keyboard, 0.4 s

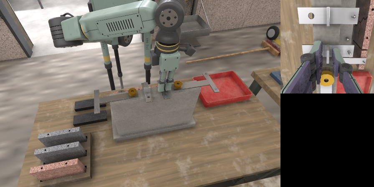R 66 422 412, 0 100 0, -19 0 98, 16. Base. Camera 711, -3 75 66, 100 4 0

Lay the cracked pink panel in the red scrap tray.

> a15 r16 w33
